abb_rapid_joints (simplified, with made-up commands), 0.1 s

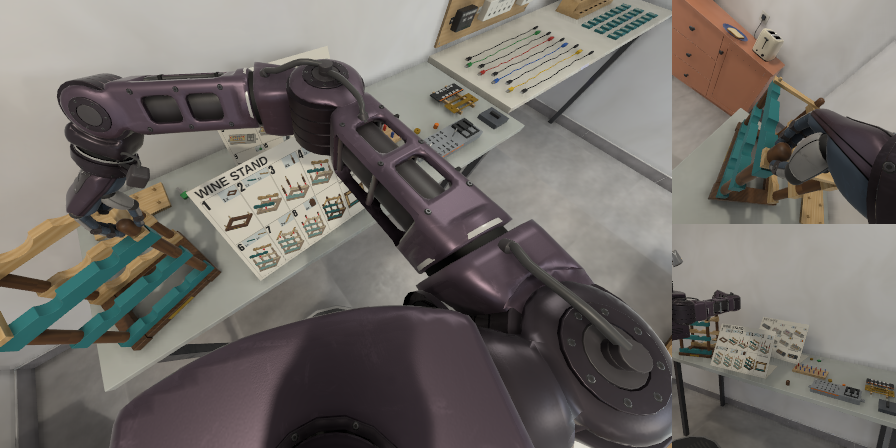R joints 91 -14 -88 71 112 -56 -29, 364 293 296, -8 6 -100, -31 95 8, 15, tips 13 26 104, 19 55 105, 5 53 105, -9 36 47, -18 35 43. Torso joints 720. Base. Camera 113 -15 641, 44 -11 -89, -23 -97 0
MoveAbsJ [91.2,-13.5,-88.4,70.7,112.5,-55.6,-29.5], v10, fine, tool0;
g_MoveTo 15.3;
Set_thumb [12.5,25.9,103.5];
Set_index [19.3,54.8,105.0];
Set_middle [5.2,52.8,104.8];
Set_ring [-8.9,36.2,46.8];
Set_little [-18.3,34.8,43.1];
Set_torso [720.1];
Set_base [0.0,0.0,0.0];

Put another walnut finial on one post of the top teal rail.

MoveAbsJ [91.0,-13.5,-88.5,70.7,112.3,-55.5,-29.5], v10, fine, tool0;
g_MoveTo 0.4;
Set_thumb [13.3,39.6,99.4];
Set_index [18.1,45.8,102.4];
Set_middle [5.1,46.6,102.4];
Set_ring [-9.1,36.4,46.4];
Set_little [-17.7,34.0,43.8];
